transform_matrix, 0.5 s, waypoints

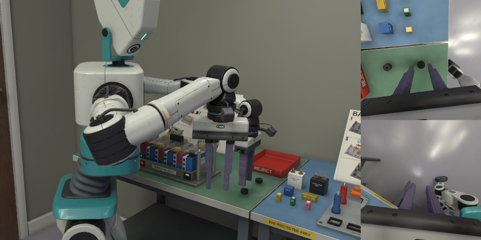R 299 -429 1026, 0 0 -100, -96 27 0, 32. L 509 -74 877, 0 0 -100, -67 -74 0, 44. Base. Camera 50 -1261 1399, 18 95 -24, 98 -17 3
right matrix: -0.266 -0.964 0.001 0.299 -0.964 0.266 0.002 -0.429 -0.002 -0.001 -1.000 1.026; gripper: 0.032
left matrix: 0.743 -0.669 -0.001 0.509 -0.669 -0.743 0.004 -0.074 -0.003 -0.002 -1.000 0.877; gripper: 0.044
base: 0.000 0.000 0.000

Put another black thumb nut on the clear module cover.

right matrix: -0.265 -0.964 0.002 0.300 -0.964 0.265 0.002 -0.430 -0.003 -0.001 -1.000 1.026
left matrix: 0.743 -0.669 -0.001 0.509 -0.669 -0.743 0.004 -0.075 -0.003 -0.003 -1.000 0.835
